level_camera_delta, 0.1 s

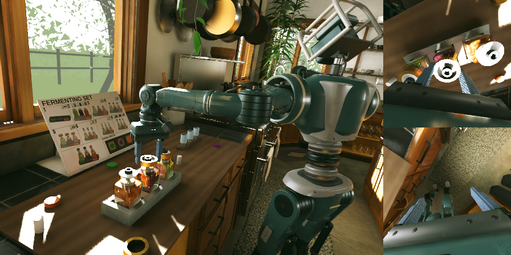R 581 222 1317, 0 100 0, 90 0 43, 110. L -105 330 716, 0 100 0, -86 0 -52, 58. Base. Camera 476, 3 28 96, 99 -11 0

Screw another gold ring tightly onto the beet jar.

R500500500 L499503501500504500491 B500500500
